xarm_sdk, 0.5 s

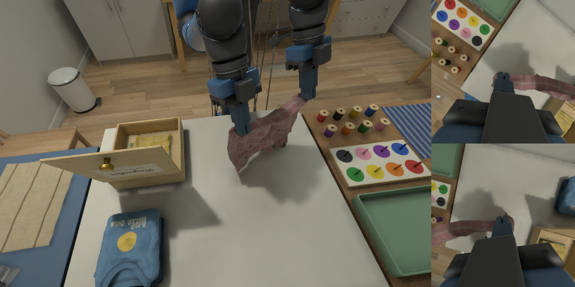R 545 -119 262, 37 16 -91, 42 -91 1, 2. L 458 69 262, 37 17 -91, 42 -91 0, 2. Base. Camera 826 -203 609, -58 4 -81, 13 99 -4
right.set_servo_cartesian([545.1, -119.2, 262.2, 179.6, -24.0, 24.9])
right.set_gripper_position(19)
left.set_servo_cartesian([457.5, 68.8, 261.5, 179.8, -24.2, 24.8])
left.set_gripper_position(17)
base.move(0.0, 0.0, 0.0)

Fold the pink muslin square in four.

right.set_servo_cartesian([490.5, -144.0, 227.9, 179.8, -22.1, 24.9])
right.set_gripper_position(44)
left.set_servo_cartesian([403.1, 43.5, 227.9, 180.0, -22.5, 24.7])
left.set_gripper_position(25)
base.move(0.1, -0.1, 0.0)
